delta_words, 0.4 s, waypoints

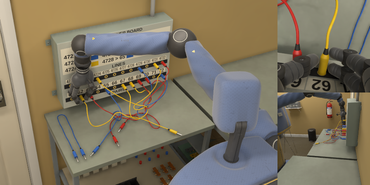R -239 1179 1519, -7 99 11, -84 0 -54, 16, tips 0 -20 176, 15 18 178, -15 19 177. Base. Camera 1312, 2 60 80, 100 -3 0

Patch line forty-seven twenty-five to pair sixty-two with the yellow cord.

R right 3 up 14 near 6 ccw 1 open 6t500498500i500503501m500503501 B500500500
